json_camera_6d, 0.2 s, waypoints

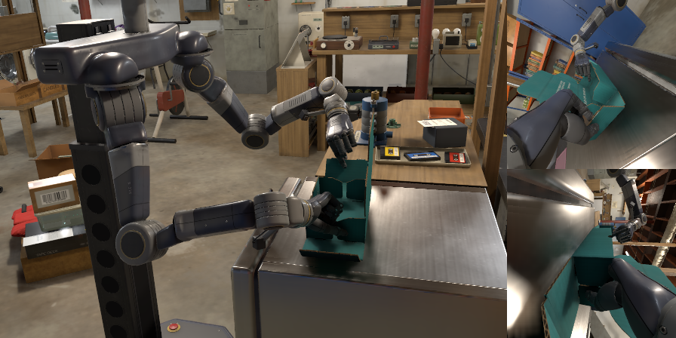R 204 143 1161, 82 52 25, 6 -51 86, 0, tips 14 43 123, 16 54 126, 6 45 62, -10 43 56, -22 42 51. L 255 -16 1415, 34 94 3, 35 -16 92, 0, tips 15 -38 123, 17 -50 125, 7 -43 68, -10 -40 60, -21 -40 54. Base. Camera 1438, -5 -93 -36
{"right": {"position": [0.204, 0.143, 1.161], "rotation": [-0.568, 0.687, 0.453, 0.063, -0.513, 0.856], "gripper": 0.000, "thumb": [0.014, 0.043, 0.123], "index": [0.016, 0.054, 0.126], "middle": [0.006, 0.045, 0.062], "ring": [-0.010, 0.043, 0.056], "little": [-0.022, 0.042, 0.051]}, "left": {"position": [0.255, -0.016, 1.415], "rotation": [-0.875, 0.300, 0.380, 0.347, -0.159, 0.924], "gripper": 0.000, "thumb": [0.015, -0.038, 0.123], "index": [0.017, -0.050, 0.125], "middle": [0.007, -0.043, 0.068], "ring": [-0.010, -0.040, 0.060], "little": [-0.021, -0.040, 0.054]}, "base": [0.000, 0.000, 0.000]}

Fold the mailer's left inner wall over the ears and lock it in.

{"right": {"position": [0.206, 0.153, 1.166], "rotation": [-0.557, 0.701, 0.445, 0.057, -0.502, 0.863], "gripper": 0.000, "thumb": [0.019, 0.070, 0.109], "index": [0.023, 0.022, 0.108], "middle": [0.006, 0.044, 0.063], "ring": [-0.010, 0.043, 0.056], "little": [-0.021, 0.041, 0.051]}, "left": {"position": [0.249, -0.023, 1.384], "rotation": [-0.896, 0.251, 0.367, 0.303, -0.261, 0.917], "gripper": 0.000, "thumb": [0.018, -0.065, 0.110], "index": [0.023, -0.022, 0.109], "middle": [0.007, -0.043, 0.065], "ring": [-0.010, -0.041, 0.058], "little": [-0.021, -0.040, 0.053]}, "base": [0.000, 0.000, 0.000]}
